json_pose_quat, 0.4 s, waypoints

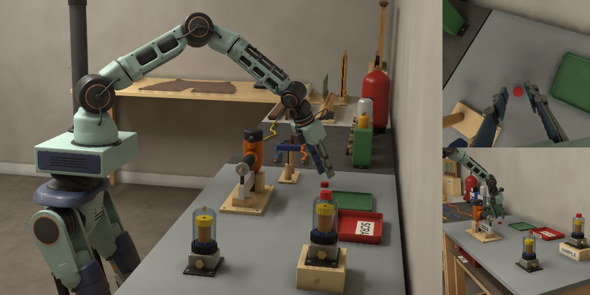R 686 292 60, 34 30 -89, 65 -76 0, 40. Camera 877 -1858 636, -23 94 -23, 97 24 1
{"arm": {"position": [0.686, 0.292, 0.060], "rotation": [0.084, -0.911, -0.338, -0.219], "gripper": 0.040}}

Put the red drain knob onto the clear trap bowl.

{"arm": {"position": [0.687, 0.292, 0.029], "rotation": [0.085, -0.910, -0.342, -0.219]}}
